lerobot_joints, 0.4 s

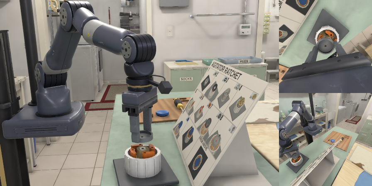R joints 55 57 43 1 80 -24, 413 -505 992, 1 1 -100, -51 -86 -1, 56. Torso joints 528. Base. Camera 377 -1206 1269, 5 97 -23, 100 -6 -3
{"j1.pos": 55.3, "j2.pos": 57.4, "j3.pos": 42.9, "j4.pos": 0.8, "j5.pos": 79.9, "j6.pos": -24.4, "grip.pos": 51, "t1.pos": 528.3, "forward.pos": 0.0, "left.pos": 0.0, "turn_left.pos": 0.0}

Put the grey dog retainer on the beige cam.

{"j1.pos": 55.6, "j2.pos": 59.3, "j3.pos": 41.6, "j4.pos": 0.3, "j5.pos": 78.9, "j6.pos": -24.1, "grip.pos": 42, "t1.pos": 528.3, "forward.pos": 0.0, "left.pos": 0.1, "turn_left.pos": 0.0}
